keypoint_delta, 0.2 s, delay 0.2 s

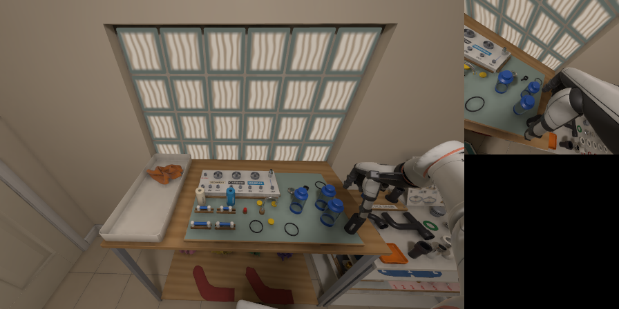R 439 467 385, -1 100 -1, 16 1 99, 79, tips 22 -3 179, 21 134 180, 9 62 104, -14 57 92, -30 56 84. Base. Camera 697, 0 58 81, 100 0 0

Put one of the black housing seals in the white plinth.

R528515536503501506498499498t500502498i500498498m500500502r500500502l500500502 B500500500
